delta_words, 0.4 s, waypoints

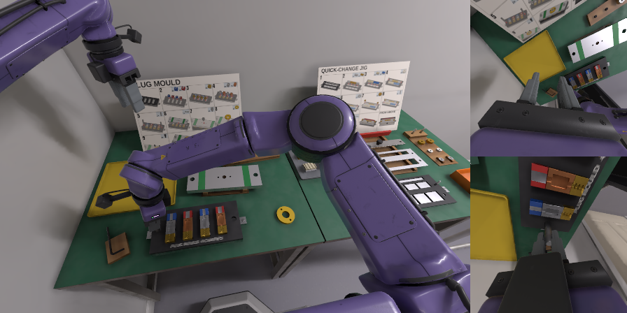R -227 512 212, -21 97 -12, 52 0 -85, 15. L -269 275 432, 0 100 0, 86 0 -51, 38. Base. Camera 596, 0 74 67, 100 0 0

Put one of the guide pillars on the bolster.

R left 1 down 4 tipaway 1 tipright 1 close 15 L right 0 B500500500
